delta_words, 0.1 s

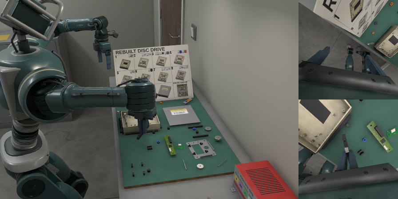R -49 688 1022, -1 100 0, 91 0 -41, 8. L -250 525 1407, 0 100 0, 49 0 -87, 110. Base. Camera 762, -2 47 88, 100 3 0

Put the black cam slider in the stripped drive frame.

R left 17 up 4 away 42 ccw 10 close 8 L down 1 B500500500
